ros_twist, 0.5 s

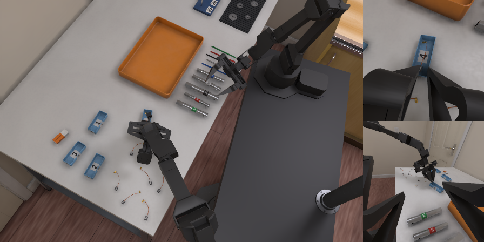R 310 -241 162, 53 81 -23, 82 -43 38, 66. L 501 -59 44, 27 -48 -83, -96 -19 -20, 13. Camera 312 449 1226, 6 -44 -90, -95 -30 8

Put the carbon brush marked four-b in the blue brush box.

right_twist: {linear: {x: 0.000, y: 0.000, z: 0.000}, angular: {x: 0.00, y: 0.00, z: 0.00}}
right_gripper: {position: 0.066}
left_twist: {linear: {x: -0.058, y: 0.140, z: 0.038}, angular: {x: -0.41, y: 0.32, z: -0.07}}
left_gripper: {position: 0.016}
